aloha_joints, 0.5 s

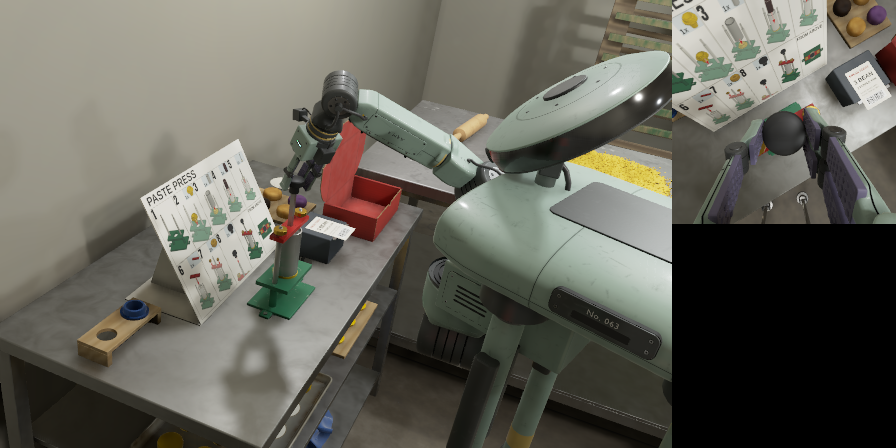R joints 69 106 -57 108 -84 101 54, 709 -98 1086, 42 -7 -91, -18 -98 0, 39. Torso joints 609. Base. Camera -137 836 1654, 54 -70 -46, -74 -66 13
[1.196, 1.848, -0.994, 1.883, -1.471, 1.757, 0.935, 0.33, 0.609, 0.000, 0.000, 0.000]

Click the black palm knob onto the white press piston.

[1.197, 1.852, -0.991, 1.880, -1.465, 1.758, 0.935, 0.25, 0.609, 0.000, 0.000, 0.000]
